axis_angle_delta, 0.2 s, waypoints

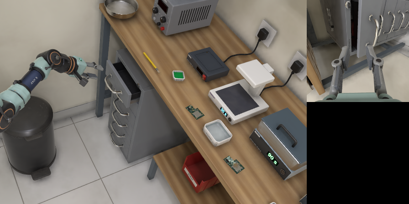R 466 242 167, 82 3 -57, -57 -8 -82, 34. Camera 29 -680 1199, 42 50 -75, 86 -48 16

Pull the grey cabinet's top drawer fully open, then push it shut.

position: 0.8 0.3 -0.4; rotation: 0.46 -0.60 -0.66 5.3
